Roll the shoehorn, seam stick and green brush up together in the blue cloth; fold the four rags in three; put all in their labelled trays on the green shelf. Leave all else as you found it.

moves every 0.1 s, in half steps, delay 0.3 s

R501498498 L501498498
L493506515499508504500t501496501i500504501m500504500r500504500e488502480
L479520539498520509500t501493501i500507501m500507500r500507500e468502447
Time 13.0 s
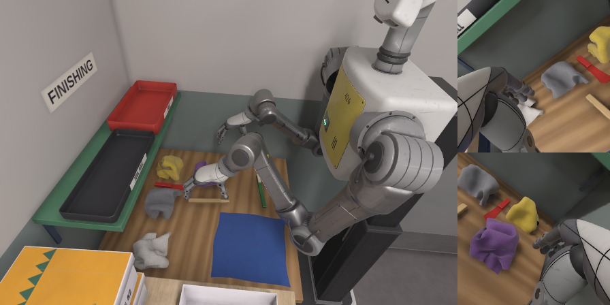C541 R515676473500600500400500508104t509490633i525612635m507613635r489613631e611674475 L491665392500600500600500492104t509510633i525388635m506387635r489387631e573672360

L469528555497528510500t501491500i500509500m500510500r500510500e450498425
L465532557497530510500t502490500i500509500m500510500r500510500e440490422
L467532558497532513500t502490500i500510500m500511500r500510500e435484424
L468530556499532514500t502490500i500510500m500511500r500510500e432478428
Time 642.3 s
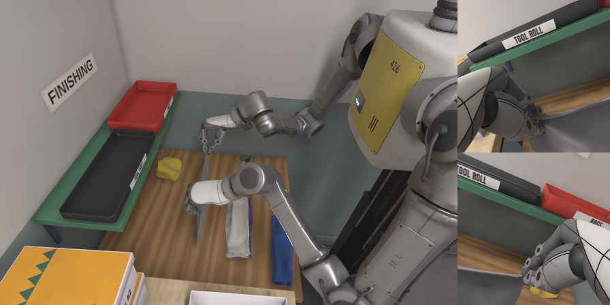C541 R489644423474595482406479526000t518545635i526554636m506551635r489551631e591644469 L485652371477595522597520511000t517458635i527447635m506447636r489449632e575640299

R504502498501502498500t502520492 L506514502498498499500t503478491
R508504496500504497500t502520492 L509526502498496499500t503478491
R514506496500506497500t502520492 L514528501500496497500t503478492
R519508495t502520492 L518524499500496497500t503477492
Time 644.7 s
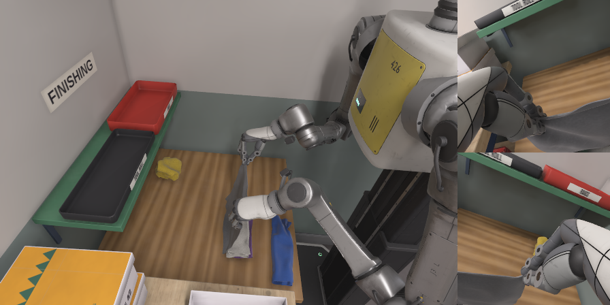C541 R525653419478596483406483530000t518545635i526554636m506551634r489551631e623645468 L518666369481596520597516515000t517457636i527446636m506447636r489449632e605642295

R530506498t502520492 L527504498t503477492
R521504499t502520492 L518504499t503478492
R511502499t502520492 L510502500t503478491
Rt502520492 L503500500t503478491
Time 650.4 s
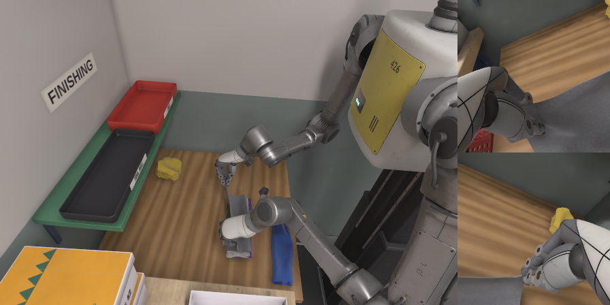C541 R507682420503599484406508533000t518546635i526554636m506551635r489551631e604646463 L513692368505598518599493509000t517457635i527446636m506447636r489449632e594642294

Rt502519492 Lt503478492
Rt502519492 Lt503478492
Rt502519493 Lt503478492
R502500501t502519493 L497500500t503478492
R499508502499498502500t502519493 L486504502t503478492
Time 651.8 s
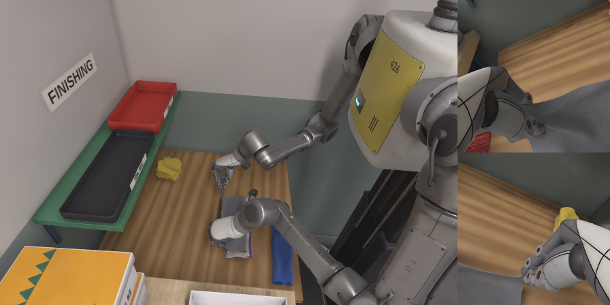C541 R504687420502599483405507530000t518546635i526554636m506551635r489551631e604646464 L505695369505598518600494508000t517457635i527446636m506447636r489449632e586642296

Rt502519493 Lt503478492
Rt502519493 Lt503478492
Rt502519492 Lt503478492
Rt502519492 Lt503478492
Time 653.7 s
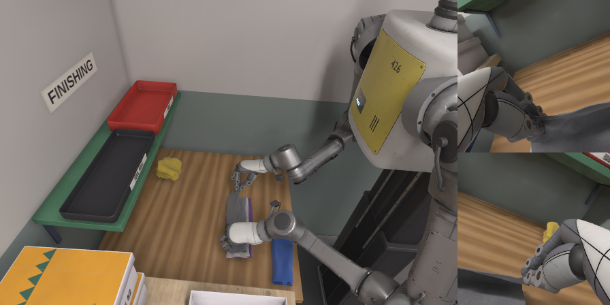C541 R520689419467593486409472530000t518546635i526553636m506551635r489551631e635643463 L511698368470593518595529510000t517457636i527447636m506447636r489449632e609643298

R525526497501500508500t502520492 L516506500501498508500t503478492
R521524499499500504500t502520492 L511504499501500506500t503478492
R518522499499500504500t502520492 L511502499501500506500t503478492
R513516500499500504500t502520492 L510502497t503478492
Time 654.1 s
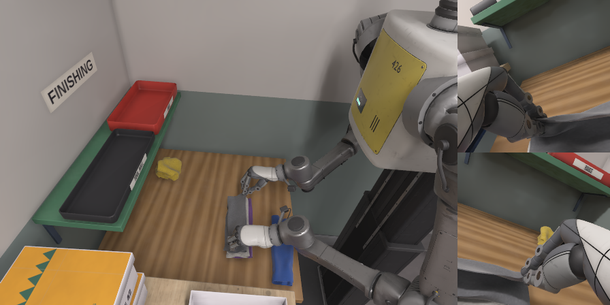C541 R527694418453588489415459532000t518546635i526553636m506551635r489551631e644641460 L515699368456588519590543513000t517457636i527447635m506447636r489449632e616643300

R510510500499500504500t502520492 L508502499500498503500t503478492
R506504499500500503500t502520492 Lt503478492
Rt502520492 Lt503478492
R500500500t502520492 Lt503478492
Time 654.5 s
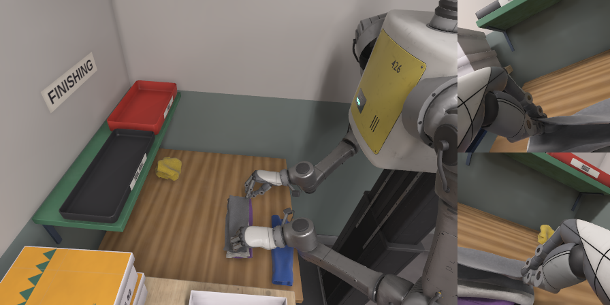C541 R531698418450586489416456532000t518546635i526553636m506551634r489551631e645640462 L517700368452586519588546513000t517457636i527447635m506447636r489449632e617642299

Rt502520492 L500498500t503478492
Rt502520492 Lt503478492
Rt502520492 Lt503478492
Rt502520492 Lt503478492
Rt502520492 Lt503478492
Rt502520492 L500500500t503478492
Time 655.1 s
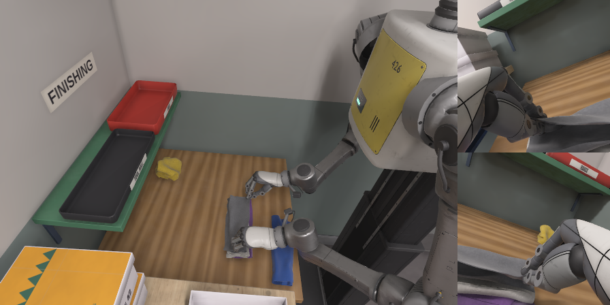C541 R531699418449585489417455532000t518546635i526553636m506551634r489551631e645640462 L518700368452586519588546514000t517457636i527447635m506447636r489449632e617642299

R500500500t502520492 Lt503478492
Rt502520492 Lt503478492
Rt502520492 L500498500t503478492
Rt502520492 Lt503478492
Rt502520492 Lt503478492
R500496500t501515494i497492497m500500499r500503500 L500494500t502483494i496507497m500503498r500497500
R500494500t499501498i499503500m500510501r500509500 L500490500t500497497i498496500m501492499r500488501
Rt498488499i500513500m500515501r500513500 L503490500t498510499i499485501m501483501r500483501
R502496501t498485500i500516501m500519503r500516501 Lt498513499i501482500m500486500r500483500
Rt498486500i499518499m500513500r500510500 Lt498514500i499482500m500488500r500489499
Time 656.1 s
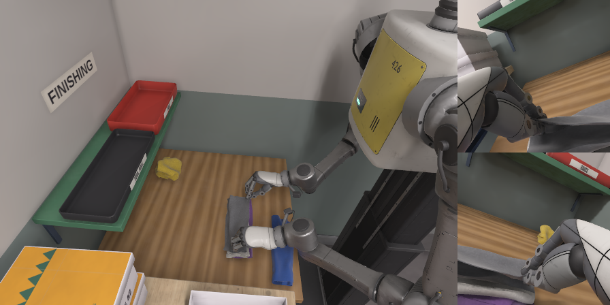C541 R531699418449585489417455532000t518546635i526554636m506551634r489553631e645640462 L517699368452586519588546514000t517458636i526446636m506446636r489447632e617642299

Rt499493500i499508499m500505500r500506500 Lt499507500i499492499
Rt500498500 Lt500502500
Ri500498500
R503500502t500501500 L505498497
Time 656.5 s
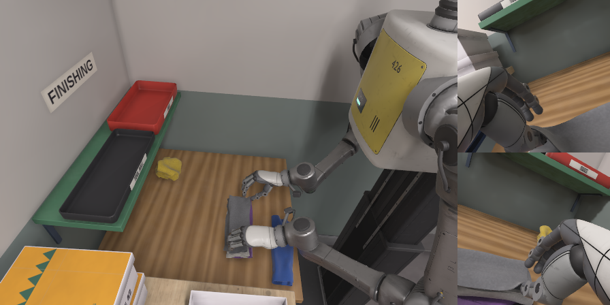C541 R531698418449585489417455532025t515531634i525572636m506571636r489569632e645640462 L518699368452586518588546514027t515471634i525427636m507429635r489428632e618642299

R506498505 L511498489
R510496510 L520498480
R512496514 L527498475
R510496516 L528496474e515486468
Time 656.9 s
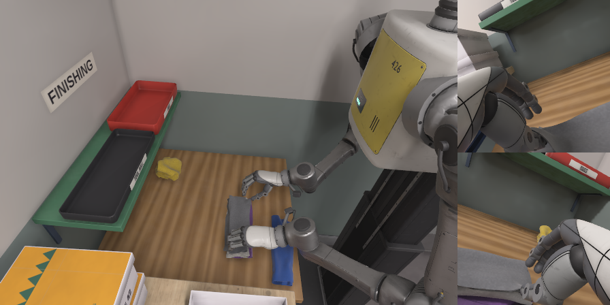C541 R531699418449585489417455532024t515530634i525571636m506571636r489571632e645640462 L518699367452586519588546514028t515472634i525427635m507427635r489427631e618642299

R509494512 L523496477e509488472
R501490508500500497500 L511490483500500497500e511490483
R495482503499500492500 L503484490499502492500e513494493
R486470502499498489500 L497470495499502489500
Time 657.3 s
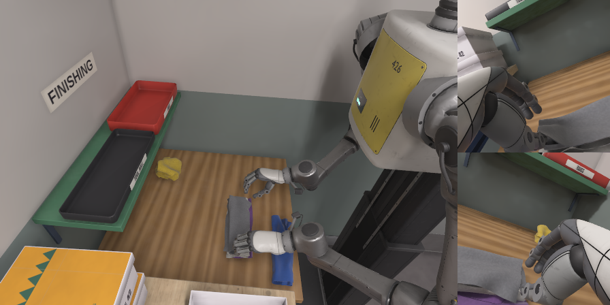C541 R533698421449585489417455532024t515531634i525571636m506571636r489571632e647639465 L523698362452586519587546514028t515472634i525427635m507427635r489427631e621640294

R482458501500498487500 L494458495499502489500
R475448503500498487500 L490446497499502489500
R470442502500498487500 L488442499499502489500
R477458500499498492500 L492456501499502492500
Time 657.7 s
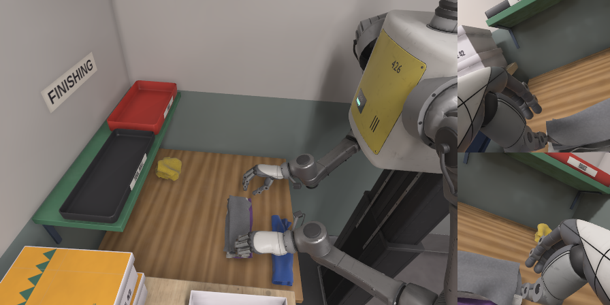C541 R532695422454588488414459532024t515531634i525570636m506571636r489571632e649638463 L524695361456588519590542513028t515472634i525427635m507427635r489427631e624638291

R490480500 L496478502
hold
hold
hold
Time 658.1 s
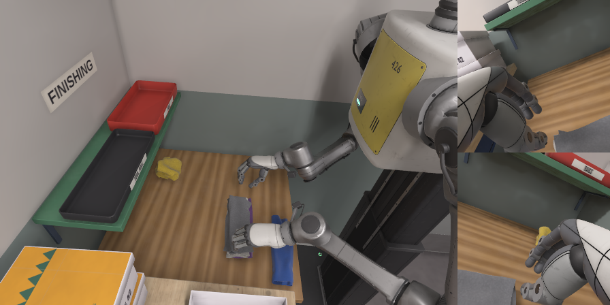C541 R527685422462591486411467530024t515531634i525570636m506571636r489571632e646640462 L522685360464591519593535511028t515472634i525427635m507427635r489427631e623637290

hold
R472494513503504500500t500498500i500502500m500502500r500503500
R443490524504506498500t499494500i500506500m500506500r500506500e444518507
R426490529504506495500
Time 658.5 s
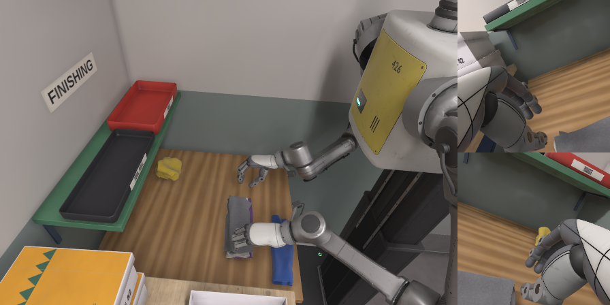C541 R527684422462591487411467530024t515531634i525570636m506571636r489571632e645640462 L522684360464591519593535511028t515472634i525427635m507427635r489427631e623637290

R426492529504506495500
R431492530504508498500
R434492529504508498500e432512502
R434494529504508498500
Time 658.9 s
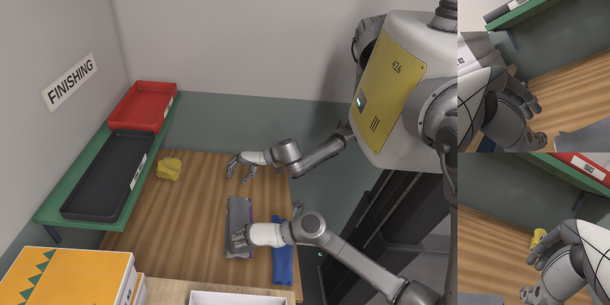C541 R515683427463592490411468533035t514525634i525576636m506576636r489576632e636643463 L522684360464591519593535511028t515472634i525427635m507427635r489427631e623637290

R432494531504506498500
R435496530505506497500
R436498533505508497500
R433502534e433500508
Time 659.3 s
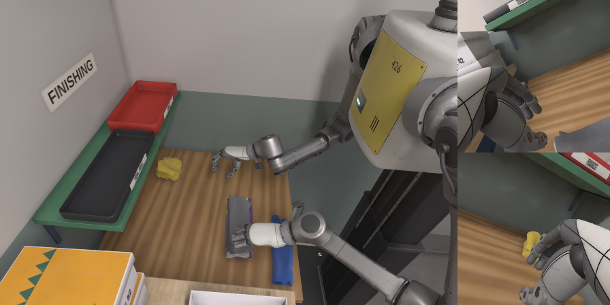C541 R502682432464593494412469537036t514525634i525576636m506577636r489577632e622645464 L522684360464591519593535511028t515472634i525427635m507427635r489427631e623637290

R429508538503504500500e432496515
R425516543502504501500e432494512
R424522545502504501500e430492508
R424528545502504501500e429490505
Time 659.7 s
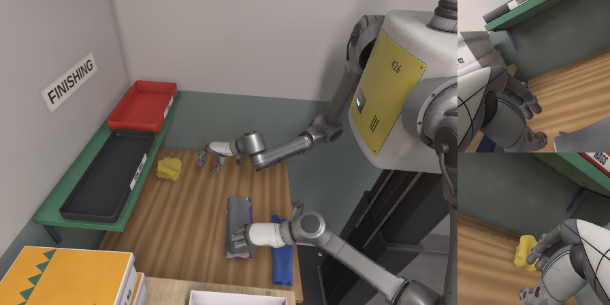C541 R486682440466594498413470540036t514525634i525576636m506577636r489577632e608646464 L522684360464591519593535511028t515472634i525427635m507427635r489427631e623637290

R425530543502504501500e432488502
R435530538502504501500e437488499
R446526533502504501500
R462520526502504501500
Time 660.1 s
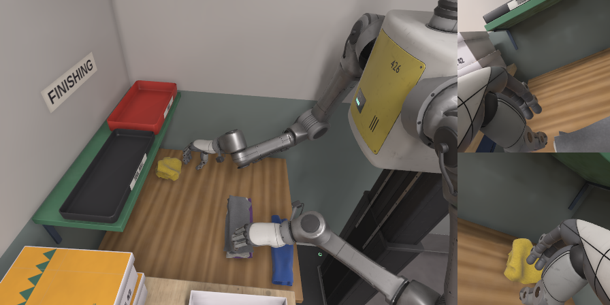C541 R470688449466594500415469542036t514525634i525576636m506577636r489577632e594645466 L522684360464591519593535511028t515472634i525427635m507427635r489427631e623637290

R476512514
R491504505
R499500502
hold
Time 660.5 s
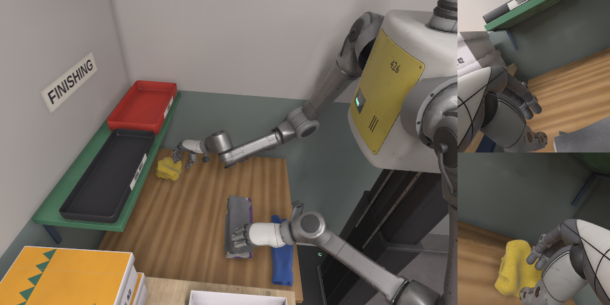C541 R459693456466594502416469544036t514525634i525576636m506577636r489577632e582642466 L522684360464591519593535511028t515472634i525427635m507427635r489427631e623637290

hold
R495514496
R491530493
R487534490e472492493
R491532493e469488506
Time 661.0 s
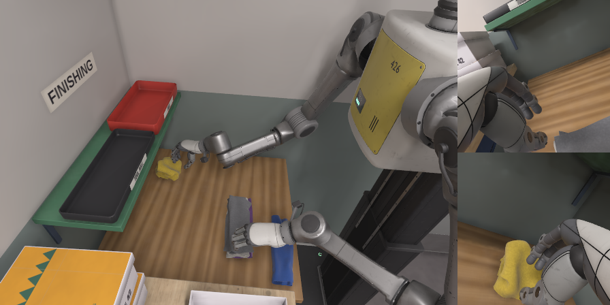C541 R458694456466594502416468544036t514525634i525576636m506577636r489577632e581642465 L522684360464591519593535511028t515472634i525427635m507427635r489427631e623637290

R492528497e473490505
R494526498500500500500e479494494
R496522499e483496489
R496520499e483496489
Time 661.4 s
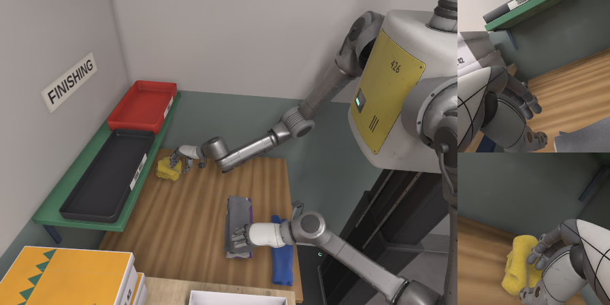C541 R455701455466594503416468544036t514525634i525576636m506577636r489577632e576640464 L522684360464591519593535511028t515472634i525427635m507427635r489427631e623637290

R497520500e483496492
R497518500
R497514500
R497508500500500500500
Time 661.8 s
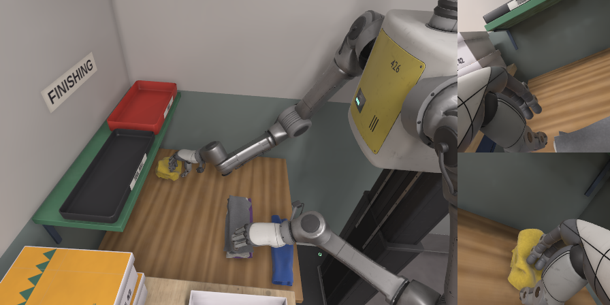C541 R454706454466594503416468544036t514525634i525576636m506577636r489577632e573639462 L522684360464591519593535511028t515472634i525427635m507427635r489427631e623637290

hold
hold
hold
Rt501504500i500496500m500496500r500496500
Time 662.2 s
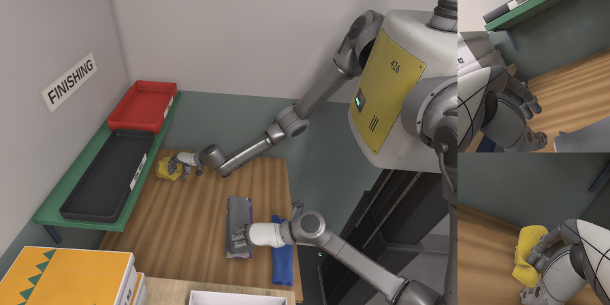C541 R453710454466594503416468544036t514525634i525576636m506577636r489577632e570639461 L522684360464591519593535511028t515472634i525427635m507427635r489427631e623637290

Rt501505500i500494500m500494500r500494500
Rt501505500i500494500m500494500r500494500
Rt501504500i500494499m500494499r500494500
Rt501504501i500494500m500494500r500494500
Rt501503500i500495500m500495500r500494500
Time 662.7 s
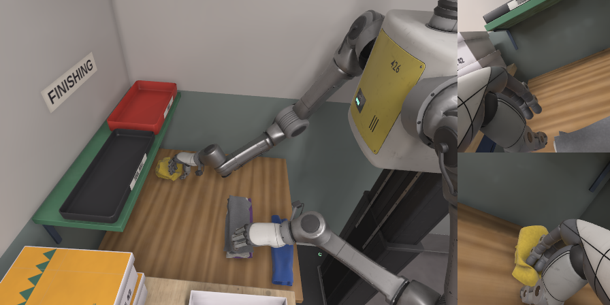C541 R453710454466594503416468544029t515528634i525573636m506573636r489573632e570639461 L522684360464591519593535511028t515472634i525427635m507427635r489427631e623637290

Rt501504500i500496500m500495500r500494500
Rt501505500i500494500m500494500r500494500
Rm500495500r500494500
Rt501505500i500494500m500494500r500494500
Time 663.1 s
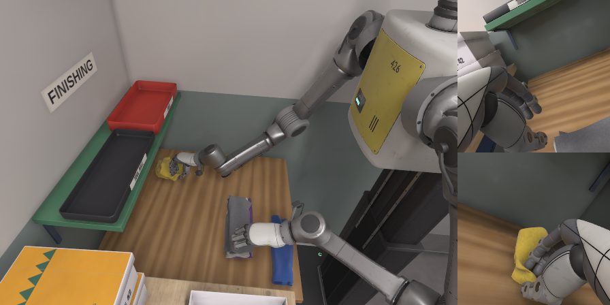C541 R453710454466594503416468544017t516533635i525566636m506566636r489566632e570639461 L522684360464591519593535511028t515472634i525427635m507427635r489427631e623637290

Rt501507499i500493499m500494499r500494500
Rt501507499i500493499m500494499r500494499
Rt501506500i500494499m500494500r500495499
Ri500495499m500495500
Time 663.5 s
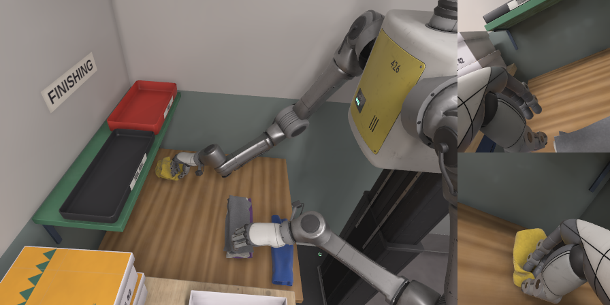C541 R453710454466594503416468544008t516536635i525561636m506560636r489558632e570639461 L522684360464591519593535511028t515472634i525427635m507427635r489427631e623637290

hold
Rt501511497i498494499m500496498
Rt502518494i497491497m499494497
Rt503523492i496488496m499492496
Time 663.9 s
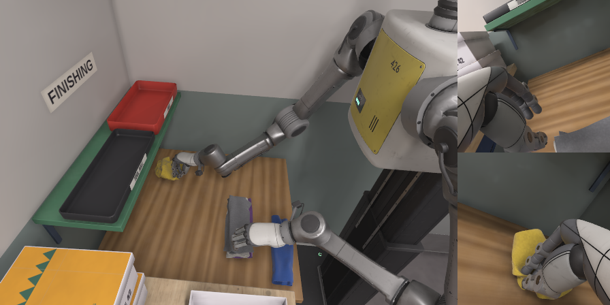C541 R453710454466594503416468544000t517540636i526555636m507554637r489552631e570639461 L522684360464591519593535511028t515472634i525427635m507427635r489427631e623637290

Rt503523492i497488495
Rt503522492
Rt503522492
Rt503522492
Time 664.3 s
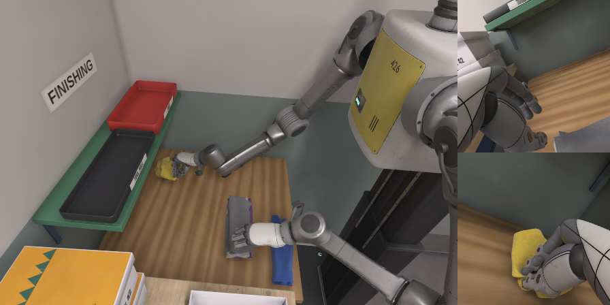C541 R453710454466594503416468544000t517541636i525554636m506553636r489551631e570639461 L522684360464591519593535511028t515472634i525427635m507427635r489427631e623637290

Rt503522492
Rt503522492
Rt503522492
Rt503522492
Rt503522492
R506490499t503522492
R511472496t503522492
R515460494t503522492
R516454490t503522492
R518454486t503522492
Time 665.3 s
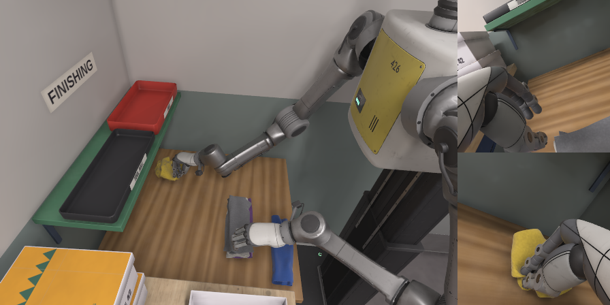C541 R453709454466594503416468544000t517541635i527554636m506553637r489551631e571639461 L522684360464591519593535511028t515472634i525427635m507427635r489427631e623637290

R519450482t503522492
R520450480t503522492
R519450479t503522492e518506506
R521450476500498500500t503522492e517504508
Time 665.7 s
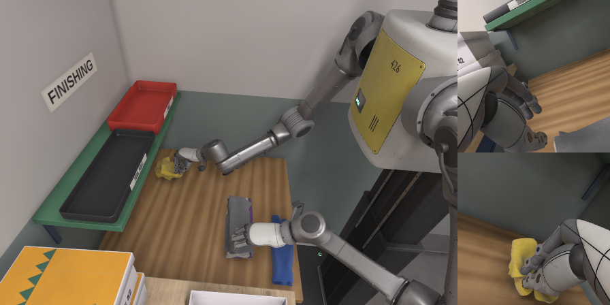C541 R456700452466594503416468544000t517541635i527554636m506553637r489551631e576641463 L522684360464591519593535511028t515472634i525427635m507427635r489427631e623637290

R524446473499496502500t503522492e519504508
R528444468499492502500t503522492e522504507
R531444461499492502500t503522492e522506505
R530440455500492503500t503522492
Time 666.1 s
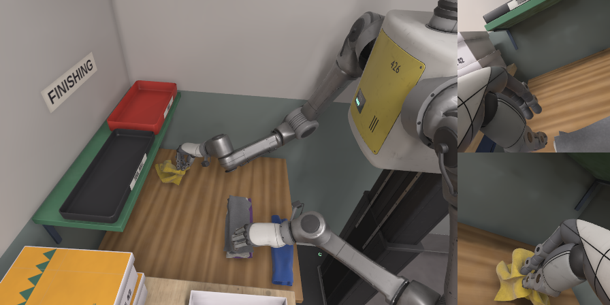C541 R460690448466594502416468543000t517541635i527554636m506553637r489551631e581642465 L522684360464591519593535511028t515472634i525427635m507427635r489427631e623637290

R533440452499490502500t503522492
R532440449499490502500t503522492
R530440450499492502500t503522492
R528442448499492502500t503522492e503502492
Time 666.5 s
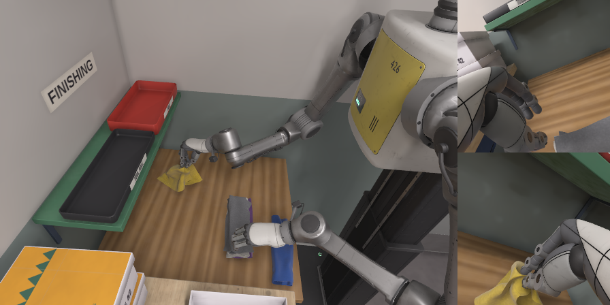C541 R466678440464593500414467539000t517541635i527554636m506553637r489551631e586643465 L522684360464591519593535511028t515472634i525427635m507427635r489427631e623637290

R526444451498490503500t503522492
R523444455499490502500t503522492
R522444456499490502500t503522492
R520440455500490503500t503522492e488498493
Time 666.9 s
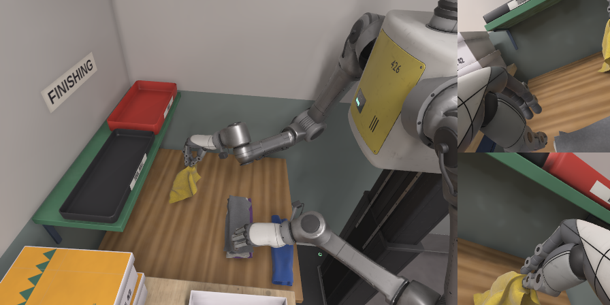C541 R472666429463593497412466534000t517541635i527554636m506553637r489551631e589644464 L522684360464591519593535511028t515472634i525427635m507427635r489427631e623637290

R522440453500490503500t503522492e473492512
R520440452500488500500t503522492e462488516
R520440452500488500500t503522492e465490503
R520440452499490502500t503522492e470494486
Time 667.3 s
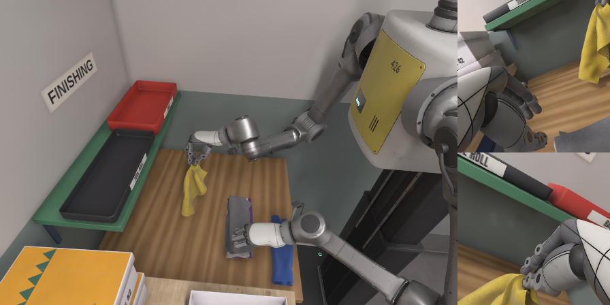C541 R476654419462592494411465527000t517541635i527554636m506553637r489551631e588644462 L522684360464591519593535511028t515472634i525427635m507427635r489427631e623637290

R520440452499490502500t503522492e468494485
R516444454499488502500t503522492e453484504
R515448458500488500500t503522492e453482508
R513454467499490502500t503522492e463486499
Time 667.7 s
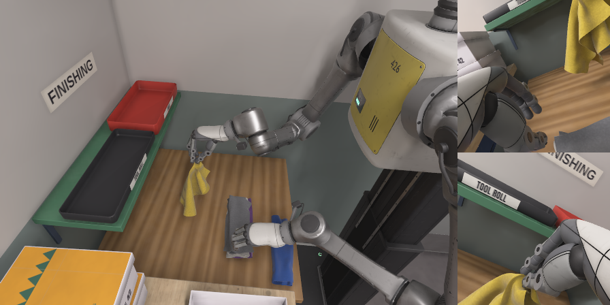C541 R480643410461592491409464521000t517541635i527554636m506553637r489551631e582643463 L522684360464591519593535511028t515472634i525427635m507427635r489427631e623637290

R511460473499490502500t503522492
R510470477499488502500t503522492
R508478483499488502500t503522492
R506488492500492500500t503522492
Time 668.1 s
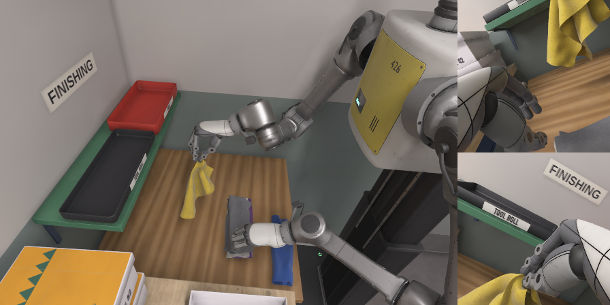C541 R483631400461591487408463514000t517541635i527554636m506553637r489551631e573640462 L522684360464591519593535511028t515472634i525427635m507427635r489427631e623637290

R503494500500496500500t503522492
R502498501t503522492
Rt503522492
Rt503522492
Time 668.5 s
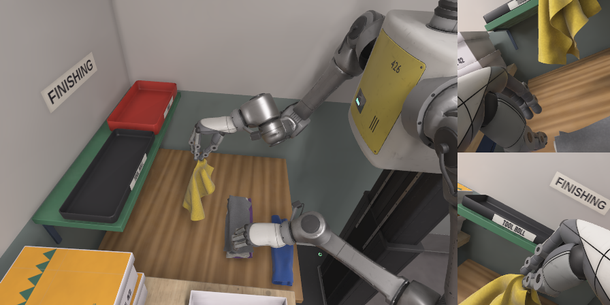C541 R485627396461591484408462507000t517541635i527554636m506553637r489551631e571639462 L522684360464591519593535511028t515472634i525427635m507427635r489427631e623637290

Rt503522492
Rt503522492
Rt503522492
Rt503522492
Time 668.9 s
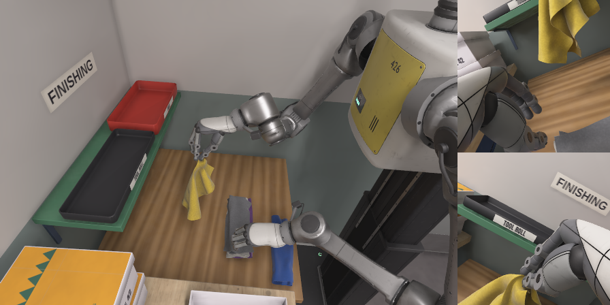C541 R484627396461591484408462506000t517541635i527554636m506553637r489551631e571639462 L522684360464591519593535511028t515472634i525427635m507427635r489427631e623637290

Rt503522492
Rt503522492
Rt503522492
Rt503522492
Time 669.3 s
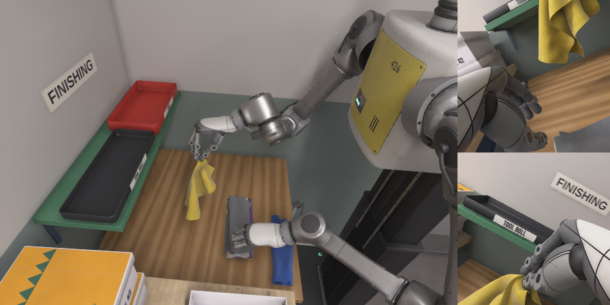C541 R484627396461591484408462506000t517541635i527554636m506553637r489551631e571639462 L522684360464591519593535511028t515472634i525427635m507427635r489427631e623637290

Rt503522492
Rt503522492
Rt503522492
Rt503522492
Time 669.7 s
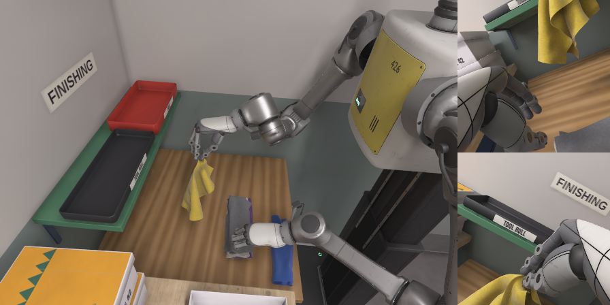C541 R484627396461591484408462506000t517541635i527554636m506553637r489551631e571639462 L522684360464591519593535511028t515472634i525427635m507427635r489427631e623637290

Rt503522492
Rt503522492
Rt503522492
Rt503522492
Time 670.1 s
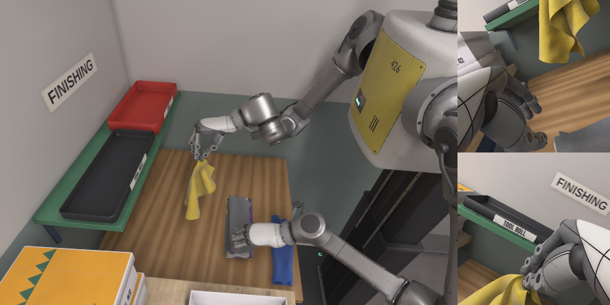C541 R484627396461591484408462506000t517541635i527554636m506553637r489551631e571639462 L522684360464591519593535511028t515472634i525427635m507427635r489427631e623637290

Rt503522492
Rt503522492
Rt503522492
Rt503522492
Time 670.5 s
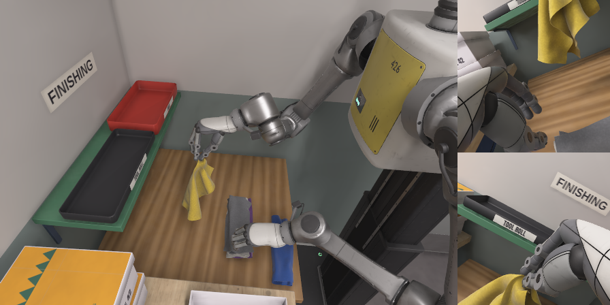C541 R484627396461591484408462506000t517541635i527554636m506553637r489551631e571639462 L522684360464591519593535511028t515472634i525427635m507427635r489427631e623637290

Rt503522492
Rt503522492
Rt503522492
Rt503522492
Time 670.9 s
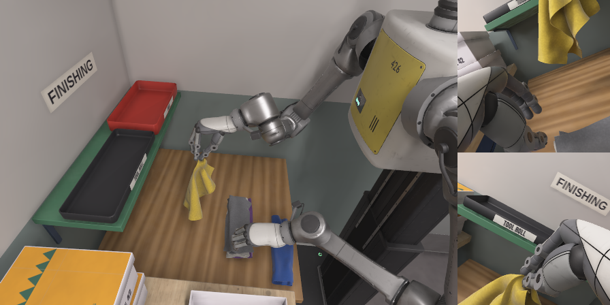C541 R484627396461591484408462506000t517541635i527554636m506553637r489551631e571639462 L522684360464591519593535511028t515472634i525427635m507427635r489427631e623637290

Rt503522492
Rt503522492
Rt503522492
Rt503522492
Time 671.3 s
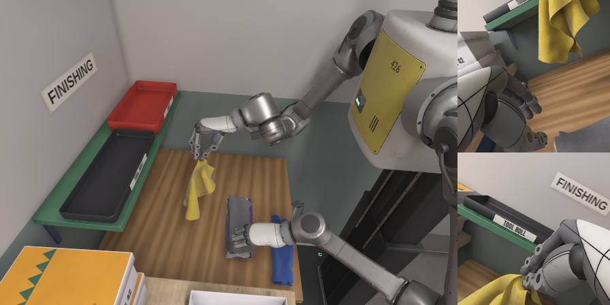C541 R484627396461591484408462506000t517541635i527554636m506553637r489551631e571639462 L522684360464591519593535511028t515472634i525427635m507427635r489427631e623637290

Rt503522492
Rt503522492
Rt503522492
Rt503522492
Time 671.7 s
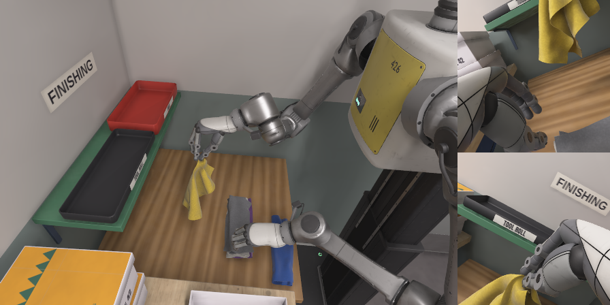C541 R484627396461591484408462506000t517541635i527554636m506553637r489551631e571639462 L522684360464591519593535511028t515472634i525427635m507427635r489427631e623637290

Rt503522492
Rt503522492
Rt503522492
Rt503522492
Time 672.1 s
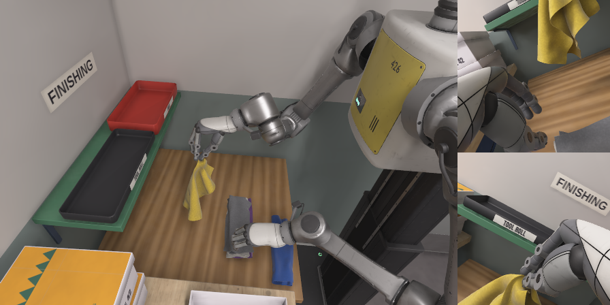C541 R484627396461591484408462506000t517541635i527554636m506553637r489551631e571639462 L522684360464591519593535511028t515472634i525427635m507427635r489427631e623637290

Rt503522492
Rt503522492
Rt503522492
Rt503522492
